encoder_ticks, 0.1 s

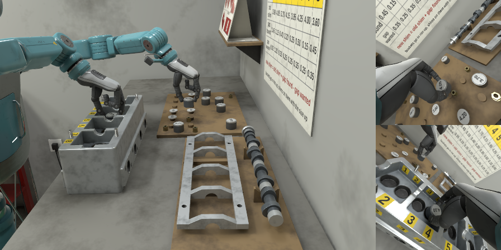R joints 120 18 -96 108 66 -81 87, 527 -3 115, 3 0 -100, 99 11 3, 17, tips 15 25 124, 16 70 125, 6 45 63. L joints 104 29 -82 65 66 -66 36, 725 203 98, 2 0 -100, -100 5 -2, 17, tips 15 -25 124, 15 -69 125, 6 -45 62. Torso joints 204. Base. Camera 877 -846 430, -14 92 -38, 99 13 -4
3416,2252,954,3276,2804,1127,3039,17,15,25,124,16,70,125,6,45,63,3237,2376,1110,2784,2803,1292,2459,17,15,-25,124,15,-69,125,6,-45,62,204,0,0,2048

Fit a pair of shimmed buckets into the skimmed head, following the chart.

3412,2252,952,3278,2799,1128,3042,2,16,36,121,17,58,123,6,45,63,3237,2377,1110,2784,2803,1291,2459,2,16,-38,121,17,-57,122,6,-45,62,204,0,0,2048
